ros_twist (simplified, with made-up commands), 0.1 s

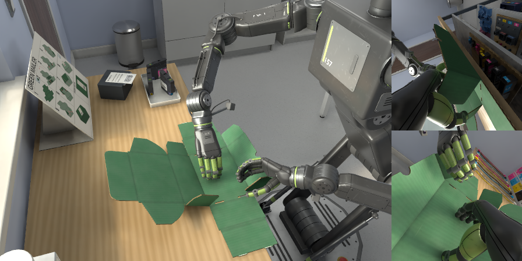R 460 -31 817, 0 1 -100, 3 100 1, 75, tips 16 0 124, 21 90 125, 5 90 125, -12 91 122, -27 92 108. L 406 113 863, 93 0 -36, -1 100 0, 43, tips 15 -18 124, 21 -76 125, 4 -76 125, -13 -77 122, -28 -79 109. Base. Camera 723 672 1641, -21 -72 -66, -96 29 -1

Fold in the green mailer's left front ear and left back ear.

right_twist: {linear: {x: 0.000, y: 0.000, z: 0.000}, angular: {x: 0.00, y: 0.00, z: 0.00}}
right_gripper: {position: 0.072}
right_thumb: {thumb_x: 0.000, thumb_y: 0.000, thumb_z: 0.000}
right_index: {index_x: 0.000, index_y: 0.000, index_z: 0.000}
right_middle: {middle_x: 0.000, middle_y: 0.000, middle_z: 0.000}
right_ring: {ring_x: 0.000, ring_y: 0.000, ring_z: 0.000}
right_little: {little_x: 0.000, little_y: 0.000, little_z: 0.000}
left_twist: {linear: {x: 0.091, y: -0.004, z: 0.007}, angular: {x: -0.03, y: -0.09, z: 0.02}}
left_gripper: {position: 0.043}
left_thumb: {thumb_x: 0.000, thumb_y: 0.000, thumb_z: 0.000}
left_index: {index_x: 0.000, index_y: 0.000, index_z: 0.000}
left_middle: {middle_x: 0.000, middle_y: 0.000, middle_z: 0.000}
left_ring: {ring_x: 0.000, ring_y: 0.000, ring_z: 0.000}
left_little: {little_x: 0.000, little_y: 0.000, little_z: 0.000}
cmd_vel: {linear: {x: 0.000, y: 0.000}, angular: {z: 0.00}}
